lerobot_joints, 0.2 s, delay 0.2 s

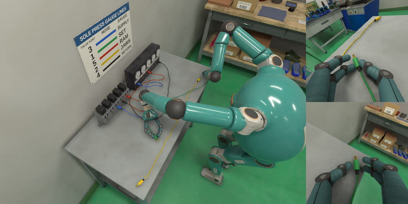R joints 138 41 -125 131 -99 101 71, 415 -255 19, 35 -77 -53, -79 -55 27, 25, tips 0 -21 145, 12 21 146, -12 21 147. L joints 122 61 -123 74 -73 113 59, 451 428 18, -66 53 -53, 73 62 -29, 12, tips 0 13 146, 12 -23 146, -12 -10 144. Torso joints 378. Base. Camera 182 844 945, 35 -51 -78, -82 -57 1
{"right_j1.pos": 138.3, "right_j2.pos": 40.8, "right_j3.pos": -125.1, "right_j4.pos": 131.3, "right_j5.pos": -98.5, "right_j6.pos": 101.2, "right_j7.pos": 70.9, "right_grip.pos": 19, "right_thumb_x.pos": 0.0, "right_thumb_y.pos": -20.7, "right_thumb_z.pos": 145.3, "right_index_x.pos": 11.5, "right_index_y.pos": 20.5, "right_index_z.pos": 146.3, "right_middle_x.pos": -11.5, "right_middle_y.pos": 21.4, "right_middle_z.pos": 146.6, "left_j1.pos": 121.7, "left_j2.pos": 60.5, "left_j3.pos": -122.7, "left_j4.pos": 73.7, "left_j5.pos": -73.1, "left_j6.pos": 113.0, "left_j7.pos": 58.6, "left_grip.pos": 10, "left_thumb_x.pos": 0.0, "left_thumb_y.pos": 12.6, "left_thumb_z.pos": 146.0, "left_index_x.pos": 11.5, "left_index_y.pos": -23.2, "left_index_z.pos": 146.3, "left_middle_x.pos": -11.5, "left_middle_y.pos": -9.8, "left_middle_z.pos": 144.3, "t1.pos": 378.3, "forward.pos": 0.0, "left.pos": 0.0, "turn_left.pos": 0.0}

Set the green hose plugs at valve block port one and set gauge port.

{"right_j1.pos": 138.0, "right_j2.pos": 41.0, "right_j3.pos": -125.2, "right_j4.pos": 131.1, "right_j5.pos": -98.5, "right_j6.pos": 100.8, "right_j7.pos": 70.3, "right_grip.pos": 5, "right_thumb_x.pos": 0.0, "right_thumb_y.pos": -5.1, "right_thumb_z.pos": 143.5, "right_index_x.pos": 11.5, "right_index_y.pos": 22.5, "right_index_z.pos": 146.3, "right_middle_x.pos": -11.5, "right_middle_y.pos": 1.4, "right_middle_z.pos": 139.6, "left_j1.pos": 121.6, "left_j2.pos": 60.5, "left_j3.pos": -122.7, "left_j4.pos": 73.6, "left_j5.pos": -73.1, "left_j6.pos": 112.8, "left_j7.pos": 58.6, "left_grip.pos": 0, "left_thumb_x.pos": 0.0, "left_thumb_y.pos": 0.0, "left_thumb_z.pos": 140.9, "left_index_x.pos": 11.5, "left_index_y.pos": -23.3, "left_index_z.pos": 146.2, "left_middle_x.pos": -11.5, "left_middle_y.pos": 11.6, "left_middle_z.pos": 132.7, "t1.pos": 378.0, "forward.pos": 0.0, "left.pos": 0.1, "turn_left.pos": 0.0}
